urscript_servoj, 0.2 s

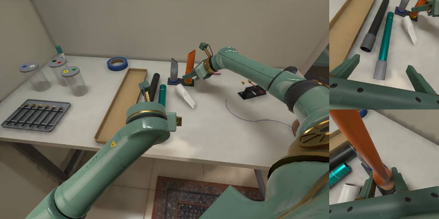R joints 37 65 -23 73 104 -49 -20, 613 -536 47, 72 19 -66, 27 -96 1, 36. L joints 60 -16 -71 94 48 -104 77, 440 -230 101, 50 -46 -74, -65 -76 3, 110. Torso joints 230. Camera 174 -48 489, 54 -42 -73, -62 -79 0
servoj([0.6443, 1.1338, -0.4047, 1.2704, 1.8174, -0.8583, -0.3537]) # right
rq_move(173) # right
servoj([1.0431, -0.2773, -1.2364, 1.6346, 0.8291, -1.8193, 1.3425]) # left
rq_move(0) # left
set_torso([0.230])

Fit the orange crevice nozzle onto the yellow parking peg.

servoj([0.6435, 1.1463, -0.4085, 1.2907, 1.8032, -0.8592, -0.3290]) # right
rq_move(255) # right
servoj([1.0429, -0.2798, -1.2349, 1.6374, 0.8316, -1.8284, 1.3467]) # left
